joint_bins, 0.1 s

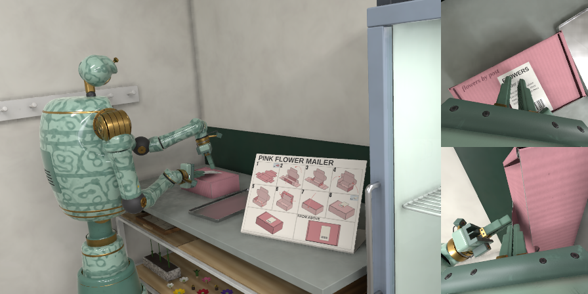R joints 8 -3 -37 92 -44 -29 150, 521 28 102, 94 30 -14, -14 -2 -99, 0. L joints 55 -4 -24 60 57 -114 29, 607 68 115, 21 -14 -97, -55 -83 0, 14. Torso joints 410. Base. Camera -435 -1782 635, 50 84 -20, 85 -52 -9

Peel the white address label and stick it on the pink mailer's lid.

128 128 128 128 128 128 128 0 127 128 127 126 126 132 126 33 128 128 128 128
